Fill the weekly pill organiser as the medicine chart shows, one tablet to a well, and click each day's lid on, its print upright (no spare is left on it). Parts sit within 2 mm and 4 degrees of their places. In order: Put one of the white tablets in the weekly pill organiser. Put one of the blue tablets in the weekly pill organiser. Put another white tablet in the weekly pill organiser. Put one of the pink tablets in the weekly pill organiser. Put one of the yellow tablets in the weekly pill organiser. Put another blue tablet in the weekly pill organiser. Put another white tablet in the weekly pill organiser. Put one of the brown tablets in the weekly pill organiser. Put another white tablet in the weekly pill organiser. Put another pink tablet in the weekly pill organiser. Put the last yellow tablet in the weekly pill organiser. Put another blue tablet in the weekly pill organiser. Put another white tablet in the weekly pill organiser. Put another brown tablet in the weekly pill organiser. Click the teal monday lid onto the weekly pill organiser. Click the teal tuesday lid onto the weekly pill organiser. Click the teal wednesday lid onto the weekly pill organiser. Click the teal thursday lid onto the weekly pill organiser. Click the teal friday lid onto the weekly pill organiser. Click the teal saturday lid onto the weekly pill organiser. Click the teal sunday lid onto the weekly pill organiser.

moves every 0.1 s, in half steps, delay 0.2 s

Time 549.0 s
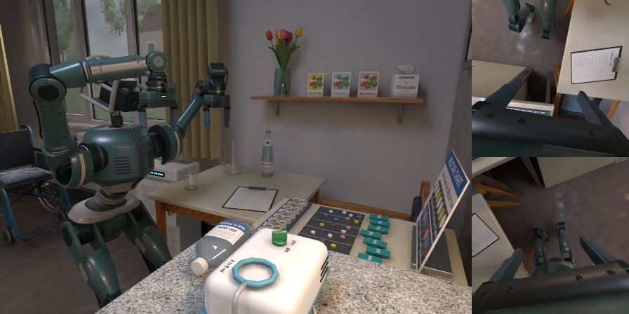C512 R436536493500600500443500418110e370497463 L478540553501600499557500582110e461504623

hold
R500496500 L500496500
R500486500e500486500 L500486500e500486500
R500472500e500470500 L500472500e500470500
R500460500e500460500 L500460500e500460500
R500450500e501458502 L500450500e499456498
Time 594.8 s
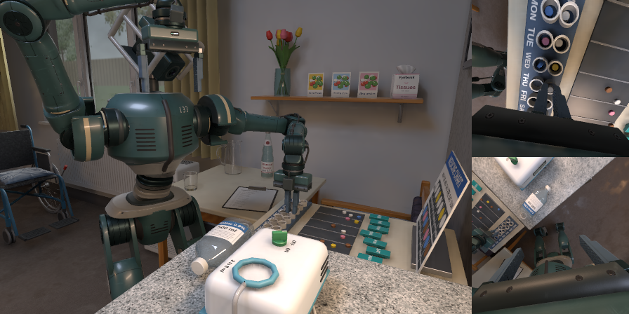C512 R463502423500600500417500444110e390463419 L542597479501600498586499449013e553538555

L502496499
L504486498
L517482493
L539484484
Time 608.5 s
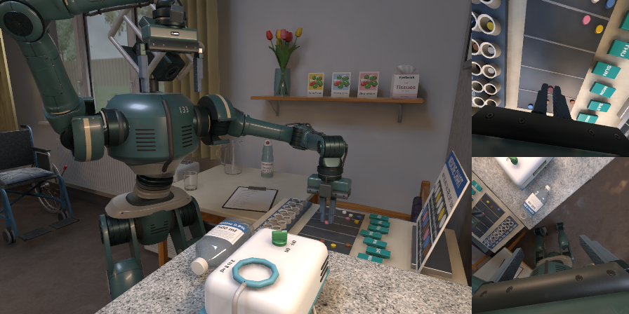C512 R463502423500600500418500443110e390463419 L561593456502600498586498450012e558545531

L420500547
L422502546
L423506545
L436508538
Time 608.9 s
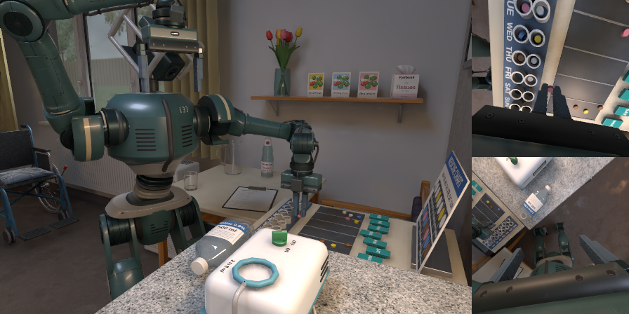C512 R463502423500600500417500444110e390463419 L543593467501600498586498450012e557543541

L455510527
L476512515
L492514506
L498512501
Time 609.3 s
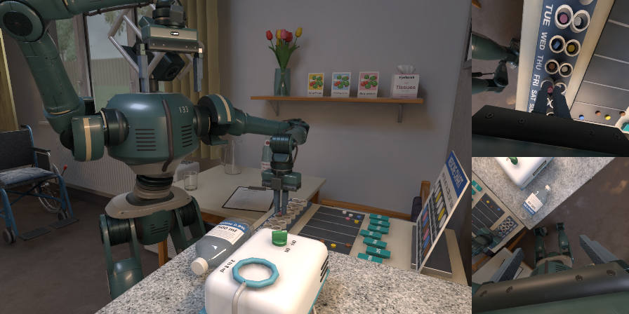C512 R463502423500600500417500444110e390463419 L531595474501600498586498450012e556542546

hold
hold
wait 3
L500500500500500500510
hold
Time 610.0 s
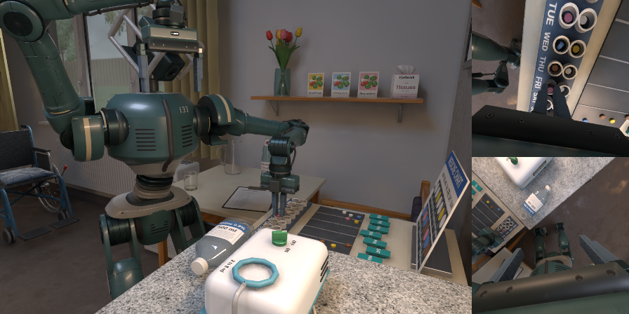C512 R463502423500600500417500443110e390463419 L531597474501600498586499450012e556543546

hold
hold
L502496499
L503486497
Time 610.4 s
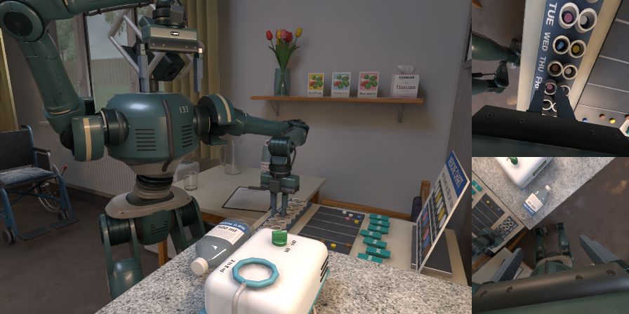C512 R463502423500600500417500444110e390463419 L531597474501600498586499450022e556543546

L510480487
L523482471
L539490453
L552498439
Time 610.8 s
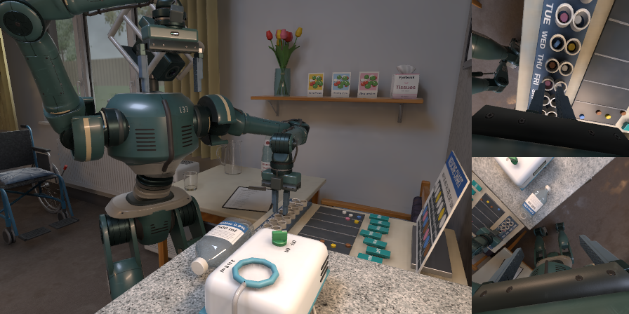C512 R463502423500600500417500444110e390463419 L533593471501600498586498450022e556543544

L560500431
L561502429e506508441
L561502429
L559502430
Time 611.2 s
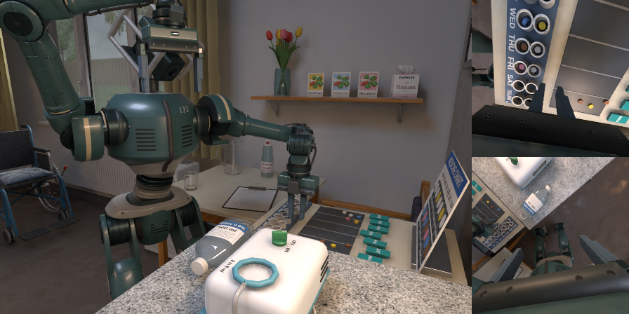C512 R463502423500600500417500444110e390463419 L544593459500600498586499450022e557546535

L558506430
L558516432
L548522445
L534524462
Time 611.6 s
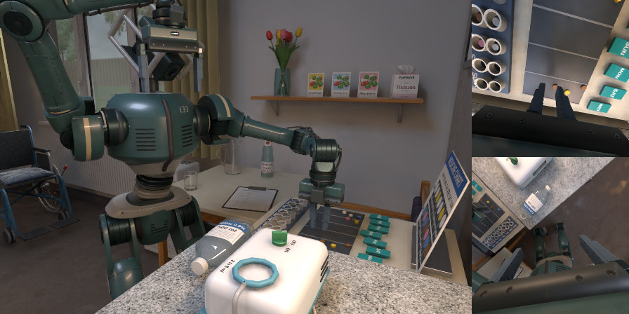C512 R463502423500600500417500444110e390463419 L558594442500600499586499450022e557548518

L519522479
L508522492
L502520499
L500514500
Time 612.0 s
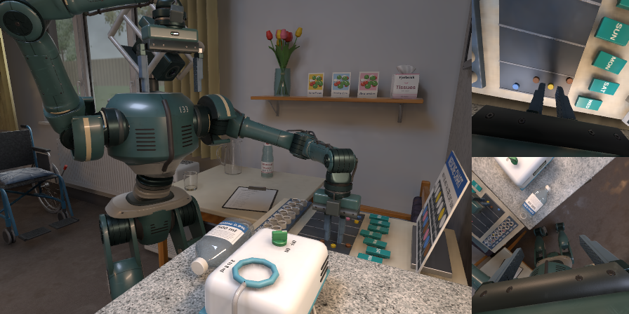C512 R463502423500600500417500443110e390463419 L563598436500600498586499450022e556549513

L500508500
hold
hold
hold
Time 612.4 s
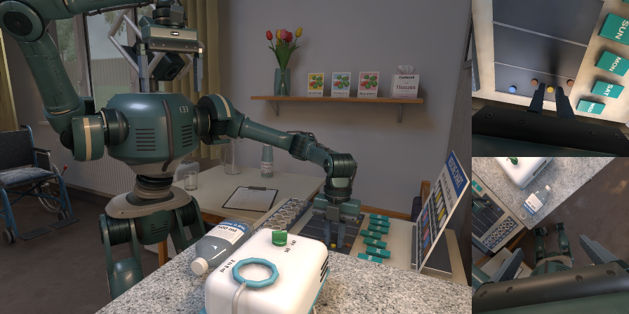C512 R463502423500600500417500444110e390463419 L563601436501600498586498449022e555550513

hold
hold
L500500500500500500478
hold
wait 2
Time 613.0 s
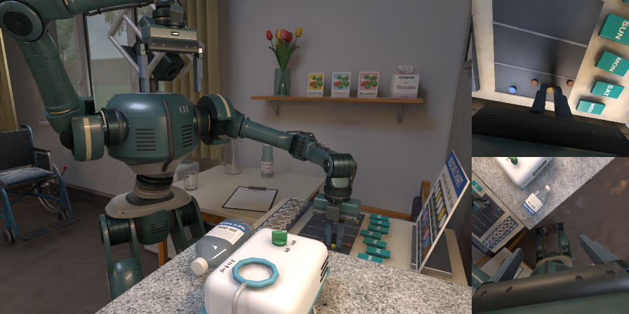C512 R463502423500600500417500444110e390463419 L563601436501600498586498450013e555550513

L498488501
L496470502
L489460509
L473464522
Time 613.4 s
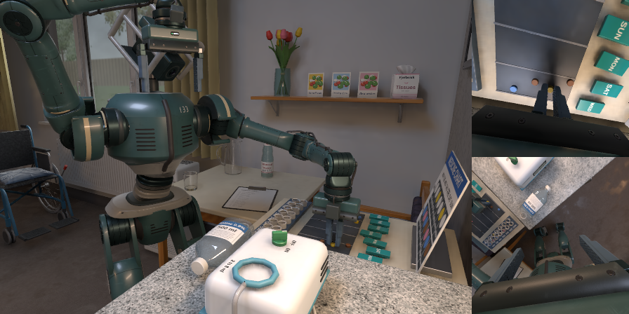C512 R463502423500600500417500444110e390463419 L563599437501600498586498450012e556550513

L453476539
L437488552
L429496558e505494554
L426500561e505490552
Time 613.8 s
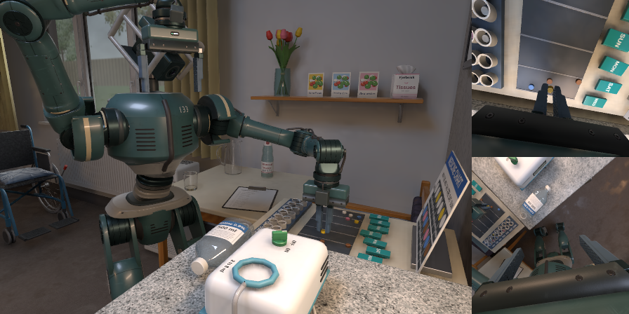C512 R463502423500600500417500443110e390463419 L555592443501600498586498449012e557548517

L427502559
L429506558
L440510549
L460510534
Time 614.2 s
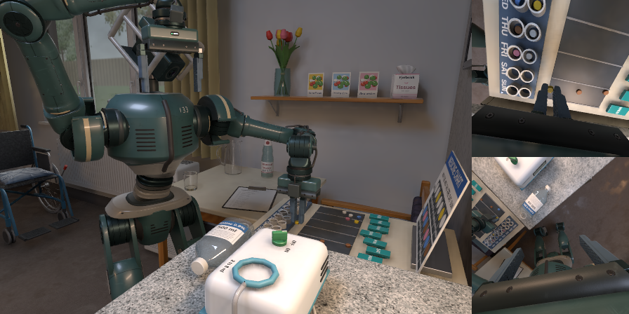C512 R463502423500600500417500444110e390464419 L540593456501600498586498449012e558547529

L477512518
L490516508
L498514501
L502506499
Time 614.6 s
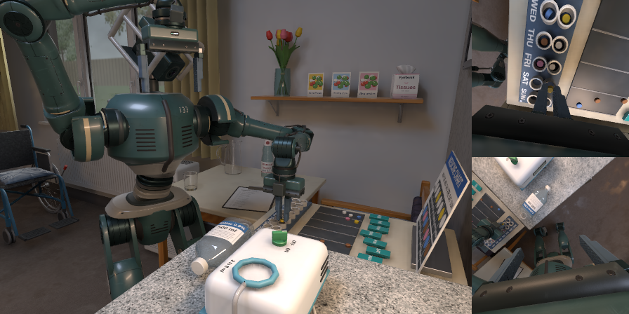C512 R463502423500600500417500444110e390463419 L532595462501600498586498450012e557547534

hold
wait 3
L500500500500500500510
hold
hold
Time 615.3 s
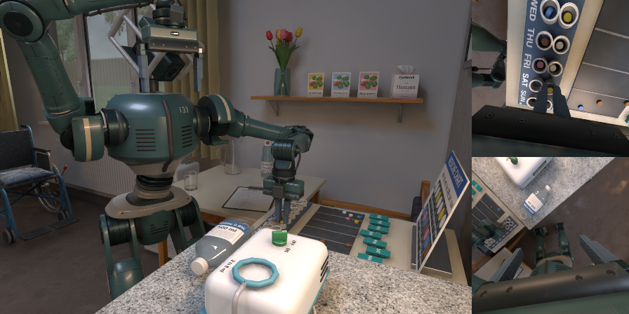C512 R463502423500600500417500443110e390463419 L532596462501600498586498450012e557548534

hold
L500494500
L501486497
L508482488
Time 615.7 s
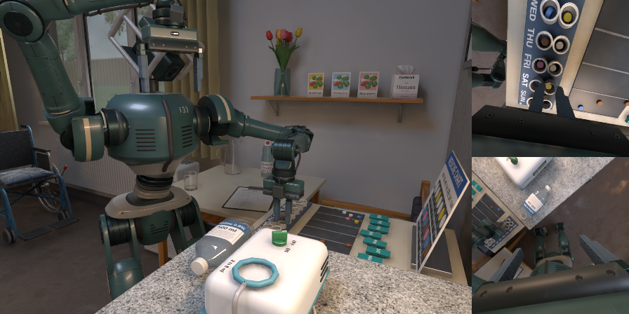C512 R463502423500600500417500444110e390463419 L532596462501600498586499450022e557548534

L517486473
L528492458
L537496443
L541504437
